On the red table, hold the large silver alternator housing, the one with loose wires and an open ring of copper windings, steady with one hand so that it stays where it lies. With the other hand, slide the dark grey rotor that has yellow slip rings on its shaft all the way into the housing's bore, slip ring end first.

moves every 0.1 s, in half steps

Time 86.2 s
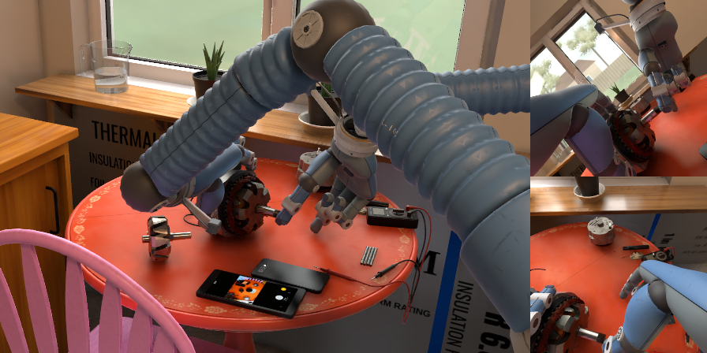C523 R527653556444582492558546567071t526509698i527640700m510570619r482565607e654569520 L487645563514577562459562433125t525496698i536338699m507350699r478351693e526541460

R508496514
R507496512
Rt504501500
Rt504502500
hold
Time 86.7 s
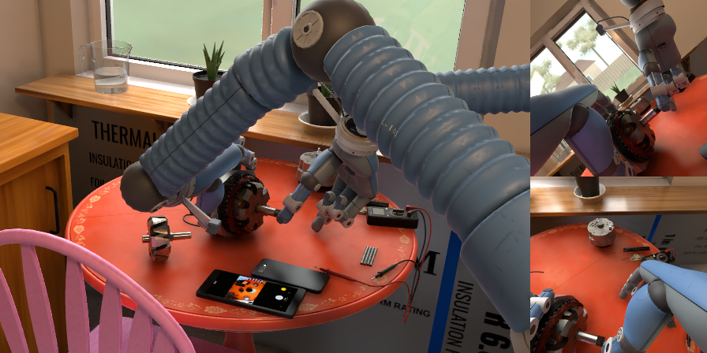C523 R528653558444582492558546567072t526507697i527640700m510570619r482565607e654569521 L487645563514577562459562433126t525496698i536338699m506350699r478351693e526541460

Rt505503500
hold
Rt505503501
R503496500t503507501i500496500
R509494495t501514501i500488500
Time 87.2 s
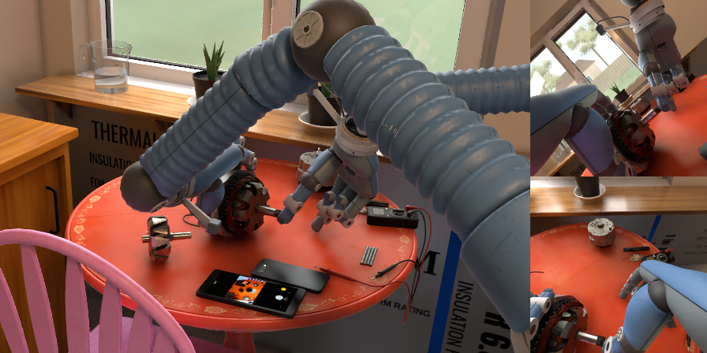C523 R528653558443582492558546567070t526509698i527639700m510570619r482565607e655569521 L487645563514577562459562433126t525496698i536338699m506350699r478351693e526541460

R514494489i500488500
R509488480t501510500i500488500
R497482471500502500500t501509500i500488500e485508491
R481472464t500509500i500495500
R466468458500502503500t500508500i500495500
